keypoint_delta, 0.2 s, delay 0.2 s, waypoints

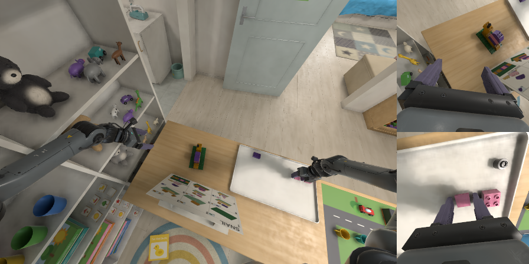R 634 875 169, 0 100 -1, 96 0 -30, 45. L -283 656 327, 49 83 27, 53 -4 -85, 94. Base. Camera 891, 0 87 50, 100 0 0

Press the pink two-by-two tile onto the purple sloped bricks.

R500500500538500488461501512 L500500500 B500500500
